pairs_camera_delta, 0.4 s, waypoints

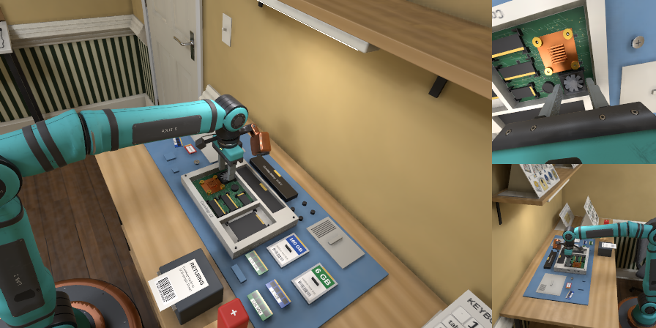R -65 24 987, -8 74 67, -55 -59 59, 46. Base. Camera 743, 8 -74 -67

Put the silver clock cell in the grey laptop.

position x=-95 y=-71 z=+33 rotation rx=-0.6 ry=+7.2 rz=+6.7 grip=-16
